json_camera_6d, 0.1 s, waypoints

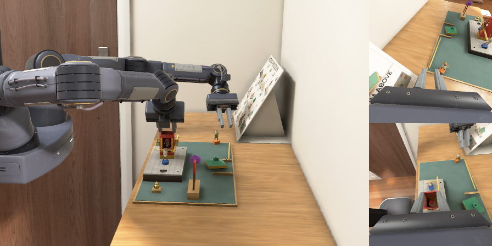R -53 16 1599, 3 51 86, 100 2 -5, 31. L 149 3 1862, 12 83 -55, -99 3 -17, 20. Base. Camera 550, 1 -97 -26
{"right": {"position": [-0.053, 0.016, 1.599], "rotation": [0.047, -0.862, 0.504, 0.998, 0.024, -0.053], "gripper": 0.031}, "left": {"position": [0.149, 0.003, 1.862], "rotation": [0.123, -0.560, -0.819, -0.985, 0.029, -0.167], "gripper": 0.020}, "base": [0.000, 0.000, 0.000]}

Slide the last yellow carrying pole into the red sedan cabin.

{"right": {"position": [-0.053, 0.016, 1.600], "rotation": [0.056, -0.866, 0.497, 0.998, 0.030, -0.060], "gripper": 0.031}, "left": {"position": [0.152, 0.019, 1.857], "rotation": [0.126, -0.554, -0.823, -0.984, 0.035, -0.174], "gripper": 0.020}, "base": [0.000, 0.000, 0.000]}
